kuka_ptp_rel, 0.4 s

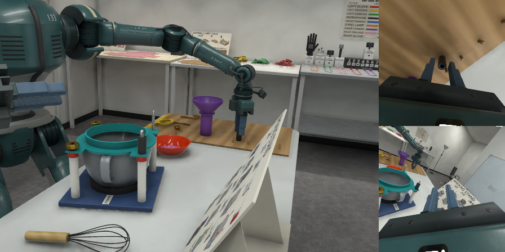R joints 69 57 -68 75 -13 61 -134, 569 -218 307, 24 97 -1, 69 -16 71, 20. L joints 89 62 -116 53 -73 69 -141, 484 567 48, -1 -1 -100, 77 -63 0, 33. Torso joints 346. Base. Camera 1096 -540 439, -58 76 -29, 79 62 4

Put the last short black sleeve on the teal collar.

L: PTP_REL {A1 -0.86, A2 -0.43, A3 0.18, A4 -0.75, A5 0.35, A6 -0.48, A7 -0.37}
